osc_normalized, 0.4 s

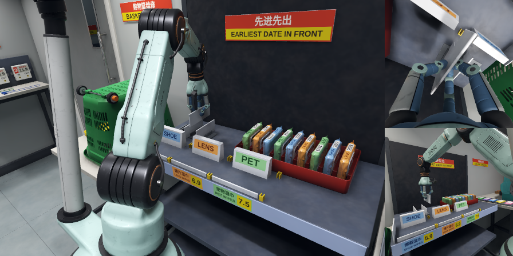R 478 234 149, 2 1 -100, -4 100 1, 0, tips 0 -11 146, 5 4 146, -5 4 146. Base. Camera -287 -429 556, 66 62 -43, 65 -75 -8

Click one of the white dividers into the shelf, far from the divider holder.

[-0.202, -0.653, -0.003, -0.004, -0.015, -0.005, 0.67, 0.000, 0.000, 0.000, 0.000, 0.000, 0.000, 0.000, 0.000, 0.000, 0.000, 0.000, 0.000]
